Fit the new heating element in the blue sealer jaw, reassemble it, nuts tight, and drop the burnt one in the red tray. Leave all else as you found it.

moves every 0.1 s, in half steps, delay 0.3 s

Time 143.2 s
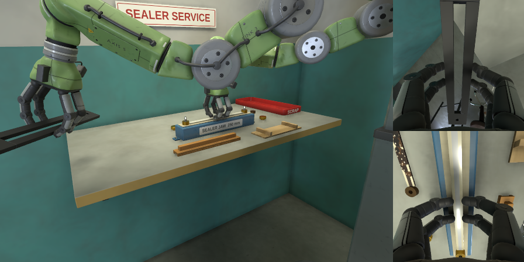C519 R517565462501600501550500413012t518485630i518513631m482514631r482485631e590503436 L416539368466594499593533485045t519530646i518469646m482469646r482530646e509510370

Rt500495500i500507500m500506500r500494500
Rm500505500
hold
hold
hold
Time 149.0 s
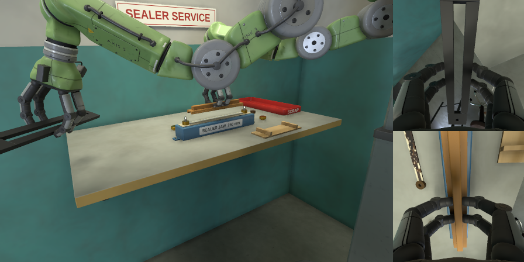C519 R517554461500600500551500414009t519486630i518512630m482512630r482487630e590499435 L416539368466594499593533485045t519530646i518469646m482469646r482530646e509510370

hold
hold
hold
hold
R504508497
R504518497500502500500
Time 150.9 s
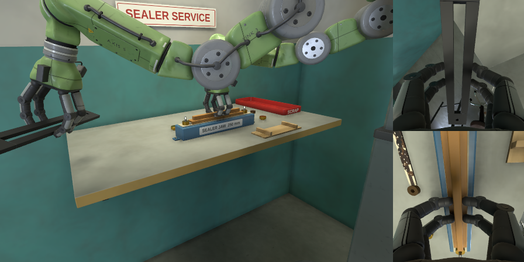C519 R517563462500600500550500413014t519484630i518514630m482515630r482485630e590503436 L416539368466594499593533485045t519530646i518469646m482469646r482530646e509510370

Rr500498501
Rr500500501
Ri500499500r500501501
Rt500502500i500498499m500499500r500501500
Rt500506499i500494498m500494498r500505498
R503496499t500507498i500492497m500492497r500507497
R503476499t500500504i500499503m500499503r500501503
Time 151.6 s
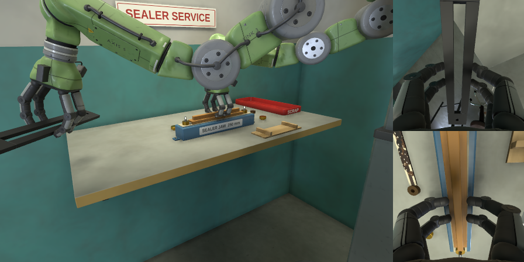C519 R517562462500600500550500413028t519477630i518521631m482522630r482479630e590503436 L416539368466594499593533485045t519530646i518469646m482469646r482530646e509510370

R505452503t500486513i500514512m500515513r500486513
R521436520504496502500t500477515i500522514m500525516r500476516
R538432538507490504500t500479510i500523511m500523511r500477511 L506496501
R559456560510486507500 L522496514500504500500
R571482576511484508500r500494501 L541498533497508496500
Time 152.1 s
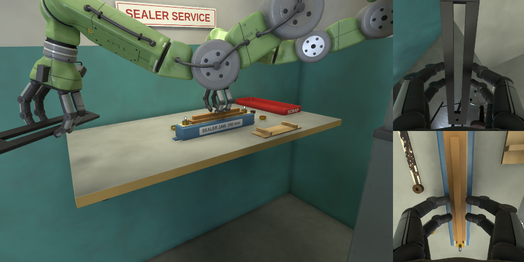C519 R518556463500600500550500413034t519474639i518524637m482525638r482476638e590502436 L416539368466594499593533485045t519530646i518469646m482469646r482530646e509510370

R579496582514482507500 L565500557494514494500
R576496583515482506500 L581500574493520492500
R574498582515482506500 L590502582494522490500e555506520
R575498580517482507500 L591502584494522490500e556502518
R576498579517482507500e544530503 L593504585494524490500e554500517
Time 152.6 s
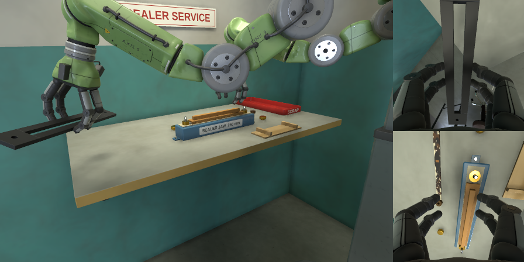C519 R534548481492599510561513422069t519458645i518543645m482543645r482457645e603505438 L426540377469595499593530477045t519530646i518469646m482469646r482530646e514512372

R576496579517484507500 L594504584495524488500e550500513
R575496580518484505500 L596502584497522489500e546496511
R571496576516484504500 L595502586497522489500
R556496561514486503500 L595504586497524489500
R541498542510492503500 L593504585497524489500
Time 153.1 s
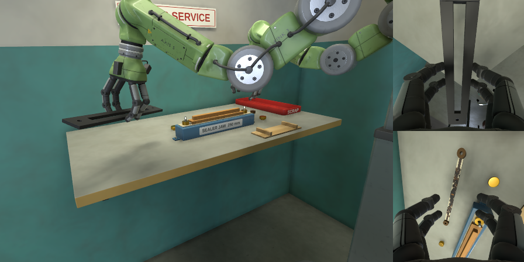C519 R553547504483596522571527436069t519458645i518543645m482543645r482457645e615512439 L450541400477597499588521457045t519530646i518469646m482469646r482530646e529513377

R523498521506496501500 L593504585497524489500
Re503504499 L593504585497524489500e520480509
L593504585497524489500
L594504584499524488500
R501500498 L595504586499524488500
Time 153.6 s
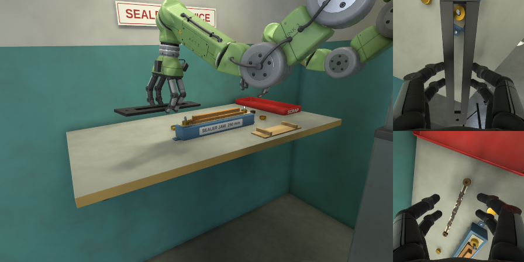C519 R564547516478593529576534445069t519458645i518543645m482543645r482457645e621515440 L475542423485599499578512438045t519530646i518469646m482469646r482530646e539512379

L595504586499524488500
L592508583501524489500
L588516578501522489500
L581524574500520491500
L570528564502518492500
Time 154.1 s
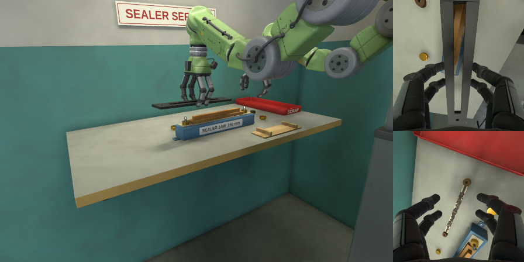C519 R564547516479593529576534445069t519458645i518543645m482543645r482457645e621515440 L500543446493600499563503423045t519530646i518469646m482469646r482530646e541508384

L547530543501512494500
L525530520502506496500
L511518506
L504504500
hold
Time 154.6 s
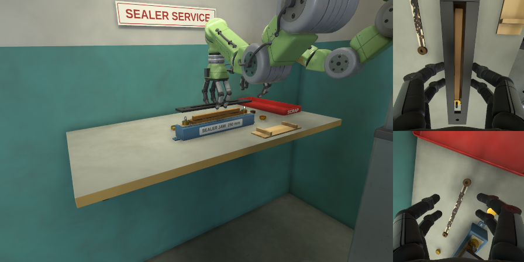C519 R564547516479593529576534445069t519458645i518543645m482543645r482457645e621515440 L516550461499600499551499414045t519530646i518469646m482469646r482530646e542511393

hold
hold
hold
R498500499 L499500497
hold
L499500497
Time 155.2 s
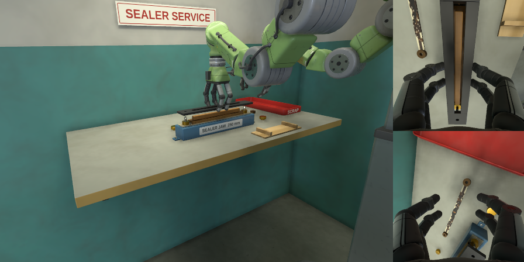C519 R564547516479593529576534445069t519458645i518543645m482543645r482457645e621515440 L518552462500600500551500414045t519530646i518469646m482469646r482530646e542513393

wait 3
Rt500498501i500502501m500502501r500498501
Rt500490503i500509503m500509503r500491503
Rt500482503i500520503m500520503r500480503
Rt500474501i500526501m500526501r500474501
Rt500482500i500521499m500521499r500478499
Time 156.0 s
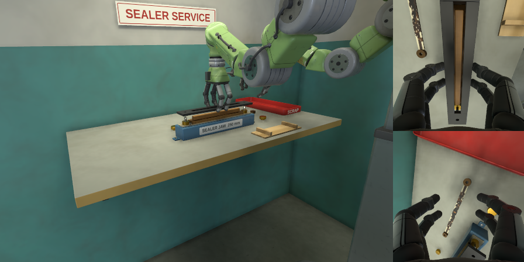C519 R564547516479593529576534445070t519457645i518543645m482543645r482457645e621515440 L517553462500600500551500414045t519530646i518469646m482469646r482530646e542513393

Rt500486498i500512498m500512498
Rr500496499
Rt500497499
hold
R501498494t500507500i500494500m500494500r500505500 L501502498500502500500
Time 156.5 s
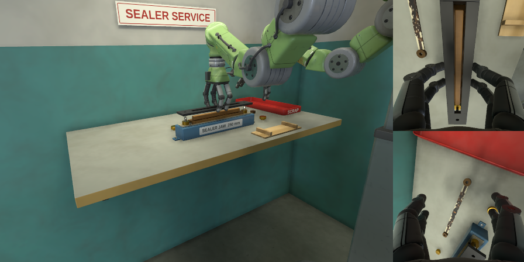C519 R564547516479593529576534445126t519428648i518573647m482572647r482427647e621515440 L517553462500600500550500414045t519530646i518469646m482469646r482530646e542513393

R503498490498496499500t500513500i500489500m500488500r500511500 L501508498
R506498485497494496500i500488500m500488500r500511500 L502514496
R508498481498492495500t500509500i500489500m500489500r500510500 L502518496
R509498478498490495500t500506500i500489500m500489500r500510500 L501520498
R509500478497490494500t500505500i500489500m500488500r500510500 L501520498
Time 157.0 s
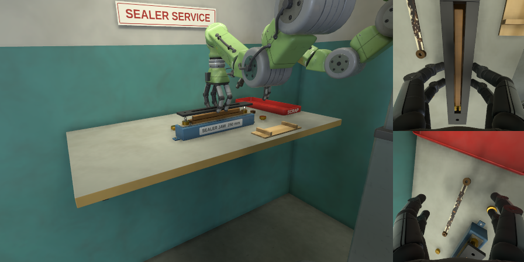C519 R564547515479594528577534446119t519432647i518568647m482567647r482432647e621515440 L517554462500600500550500413045t519530646i518469646m482469646r482530646e542514393

R509500480497492494500t500505500i500489500m500489500r500510500 L501514498
R506498485497494496500t500507500i500489500m500488500r500510500
R503498490t500508500i500489500m500488500r500510500 L501500498
Rt500508500i500489500m500488500r500510500
Rt500508500i500488500m500488500r500511500
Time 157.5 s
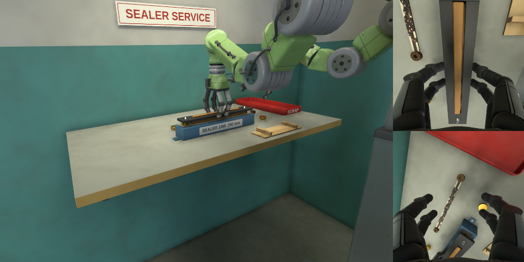C519 R566547510482595524583528452090t519444647i518550647m482549647r482448647e622515438 L517559462500600500550500413045t519530646i518469646m482469646r482530646e543516392

Rt500509500i500489500m500495500r500511500
Rt500509500i500495500m500495500r500510500
Rt500510500i500496500m500497500r500505500
Rt500501499i500497499r500503499
Rt500504499i500491498m500490498r500509498
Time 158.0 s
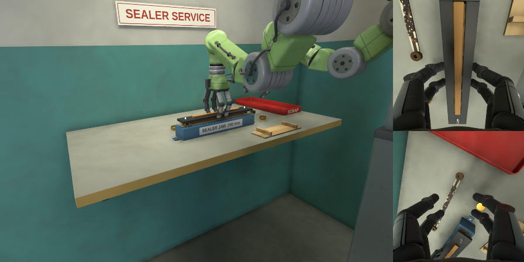C519 R566547509482595524583528452061t519457647i518534647m482533647r482463647e622515437 L517559462500600500550500413045t519530646i518469646m482469646r482530646e543516392

Rt500503500i500499500m500499500r500502500 Lt500482495i500528491m500527492r500474492
Rt500505500 Lt500493499i500511498m500511498r500490498
Rt500505501 Lt500501500i500499500m500499500r500501500
Rt500503500i500502500r500498500 Lt500501500m500499500
Lt500501500i500499500m500499500r500501500
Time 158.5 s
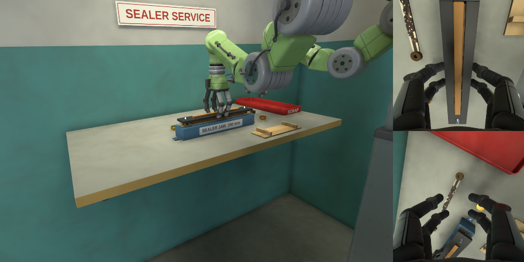C519 R566547509482595523583528452045t519465646i518526646m482526646r482473646e622515437 L517559462500600500550500413045t519530646i518469646m482469646r482531646e543516392

Lt500502500i500499500m500498500r500502500
Lt500505500i500496500m500495500r500505500
Lt500506500i500494500m500495500r500505500
Lt500504500i500496500m500497500
Li500499500
R502498496 L501496498
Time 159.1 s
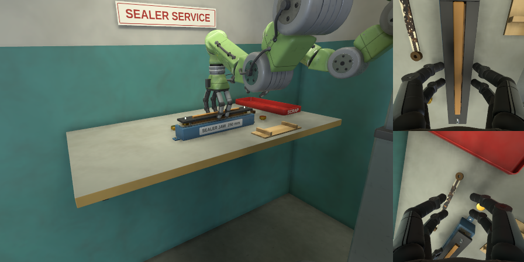C519 R566547509482595523583528452044t519470647i518530646m482530647r482470647e622515437 L517559462500600500550500413053t519534647i518465646m482465647r482534646e543516392

R504500488499498497500 L501478498
R508502481497498496500 L499458497
R510506472496496495500 L484446501507494504500
R513508462492496494500 L462446500512486507500t500498500i500502500m500502500r500498500
R516512452490494493500 L427464505513476505500t500495500i500505500m500505500r500495500
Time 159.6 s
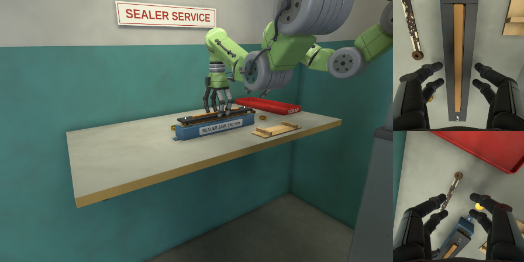C519 R567548508483596523584526453044t519470647i518530646m482530647r482470647e622515437 L517556462500600500550500413060t519538647i518462646m482462647r482538646e543516392

R518516449489494492500 L396484508512466504500t500495500
R517528455490494493500 L381502512507462504500t500495500i500505500m500505500r500495500
R512540464492496494500 L381516512507462504500t500499500i500501500m500501500r500499500
R508546477494498494500 L393540509507464504500t500494499i500509499m500509499r500491499
R506542489 L410560507507470504500t500498500i500501500m500502500r500498500
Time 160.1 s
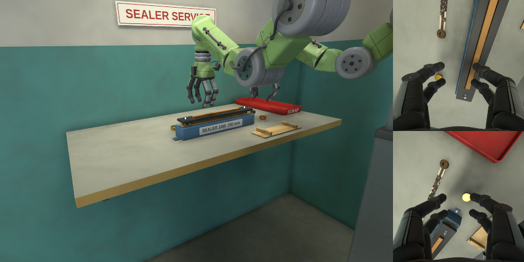C519 R571551497488598515588518455044t519470647i518530646m482530647r482470647e625515432 L499547464495599509566510426052t519534647i518466646m482466647r482534646e538514395

R505532496 L439562504505478503500t500494499i500507499m500507499r500493499
R504522497 L468548501504488502500t500501500i500499500m500499500r500501500
R503512499 L488528501t500501500
Li500498501
Lr500502501
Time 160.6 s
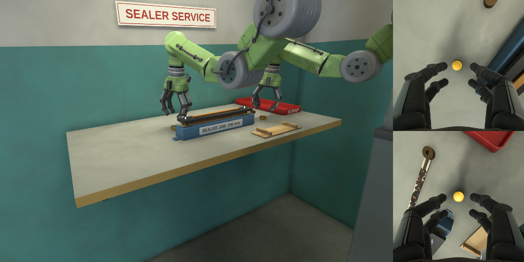C519 R572562493491599511589513456044t519470647i518530646m482530647r482470647e628518429 L476560466491599511583513446040t519528646i518472646m482472646r482528646e528515400

L501498498502500501500
hold
hold
hold
R499510502494500494500t500505500i500495500m500495500r500505500 L501510503492500494500t500496500i500505500m500504500r500494500
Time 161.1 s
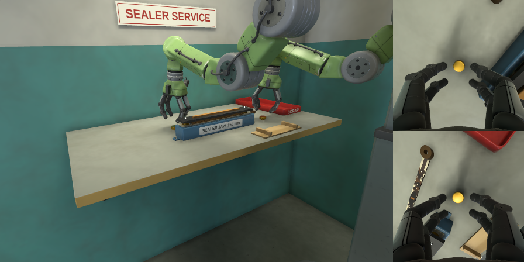C519 R573563493491599511589513456044t519470647i518530646m482530647r482470647e628518429 L475562466491599512584514447043t519530646i518470647m482471646r482530647e527516399

R495522504488500489500t500511500i500490500m500489500r500511500 L499522506485500490500t500490500i500511500m500510500r500489500
R494528508486500488500t500503499i500496499m500495499r500505499 L495528509483500489500t500498500i500504499m500504500r500495499
R495528509487500491500t500506499i500491498m500490498r500510498 L496530507487500491500t500494498i500509497m500509498r500491497
R498524504492500494500t500503500i500497500m500496500r500503500 L499526502492500494500t500497500i500503500m500502500r500496500
R500520500497500496500t500502500i500498500m500498500r500502500 L501520498497500496500i500503501m500503501
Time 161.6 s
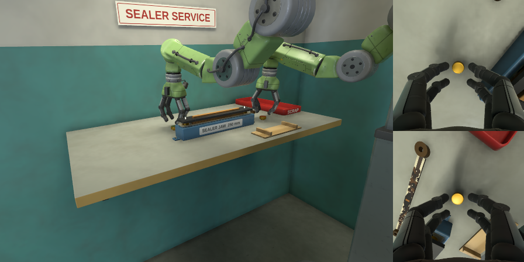C519 R572565493495600507589508455035t519475647i518526647m482526647r482474647e625518432 L475565467495600507584508447035t519526646i518474647m482474646r482526647e525514403

R502518496t500505499i500494499m500494498r500507498 L502516496t500498501
R502514496t500499500i500501500m500500501r500500501 L504514497t500499500i500503499m500504499r500497499
R503508499t500503499i500496499m500496499r500504499 L503510499t500495498i500509497m500509497r500491497
Rt500500501i500501501m500501501r500499501 Lt500499500i500502500m500502500r500498500
R500500500t500503501i500498502m500496501r500503501 L500498500t500496499i500505499m500505499r500495499
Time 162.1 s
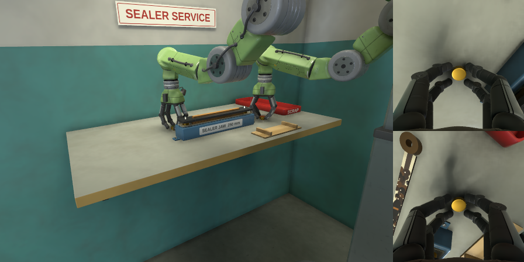C519 R571572494500600500589500455020t519481646i518518645m482517645r482483645e622517436 L474572468500600500584500446023t519520646i518481647m482480647r482519647e522512407

R501500498i500498501m500497501r500503501 Lt500498502i500500502m500500502r500500502
Rt500504500i500496500m500496500r500504500 Lt500497501i500502501m500503501r500497501
Rt500505500i500495500m500495500r500505500 Lt500497501i500502501m500502501
Rt500505500i500495500m500495500r500505500 Lt500495500i500504500m500504500r500495500
Rt500505500i500495500m500495500r500505500 Lt500495500i500504500m500505500r500495500
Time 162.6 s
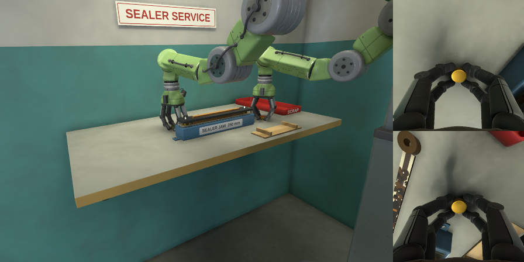C519 R571573494500600500589500455018t519483647i518517647m482515647r482484647e622517436 L474573468500600500584500446013t519516646i518486645m482486645r482513645e522512407

Rt500505500i500495500m500495500r500505500 Lt500495500i500505500m500505500r500495500
Rt500499500i500494500m500499500r500506500 Lt500494500i500499500m500505500r500501500
Rt500502498i500496498m500496498r500504498 Lt500494500m500506500
Rt500506497i500492496m500491496r500508496 Lt500497499i500504499m500503499r500496499
Lt499495497i500510497m500508496r500490497
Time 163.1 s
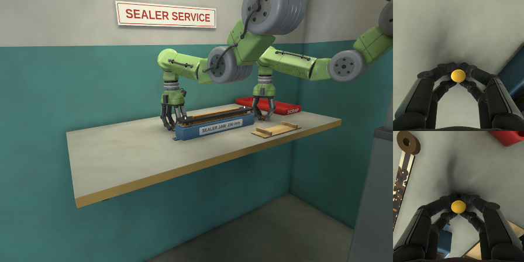C519 R571573494500600500589500455006t519489647i518512647m482510647r482490647e622517436 L474573468500600500584500446005t519511647i518489647m482490647r482510647e522512407

R501498498 L501498498t499495496i500512496m500509495r500488496
R501488498i500493497r500508497 L501490498r500490496
R501476498 L501478498
R503464499 L501464498
R503450499 L504452497
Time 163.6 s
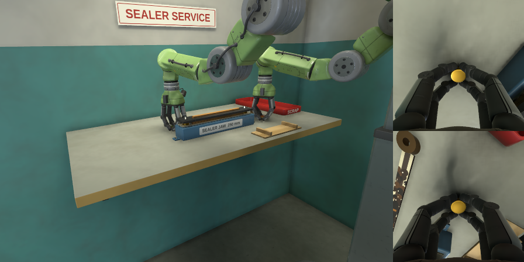C519 R571573494500600500589500455003t519491646i518510646m482508646r482492646e622518436 L474573468500600500584500446002t519508647i518490647m482492647r482508647e522512407

R501430498 L504430497
R496414495498496499500 L506414494498496499500
R475418482498484499500 L514416473498484499500
R452436468500470500500 L528434451498470499500
R430464456500458500500 L540462428500456500500
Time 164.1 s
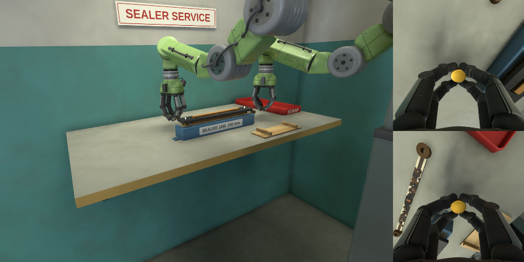C519 R571560494500600501589500455003t519491646i518510646m482508646r482492646e621514436 L474560468500600500585500447002t519509646i518490647m482492647r482508647e521510407

R420486451500452500500 L546486418500448500500
R424498451498456499500 L544498421498450499500
R436500459499462502500 L537502434498456499500
R459510474499474502500 L525512457498472499500
R481518488499488502500 L514520478496486498500
